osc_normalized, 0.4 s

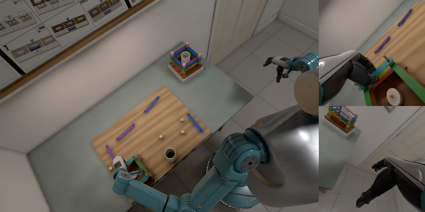R 414 -228 169, 0 0 -100, 100 0 0, 96, tips 15 -12 123, 21 106 124, 4 106 125. L 228 690 93, 4 1 -100, -95 -31 -4, 16, tips 16 -32 124, 21 -63 125, 4 -62 125. Base. Camera -4 452 1070, 45 -4 -89, -31 -94 -12

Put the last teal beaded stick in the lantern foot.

[0.000, 0.000, 0.000, 0.000, 0.000, 0.000, -1.00, 0.000, 0.000, 0.000, 0.000, 0.000, 0.000, 0.000, 0.000, 0.000, 0.024, -0.108, 0.317, 0.001, -0.001, -0.106, 0.51, -0.001, 0.022, 0.001, 0.001, -0.029, 0.002, -0.001, -0.037, 0.000, 0.000, 0.000, 0.000]
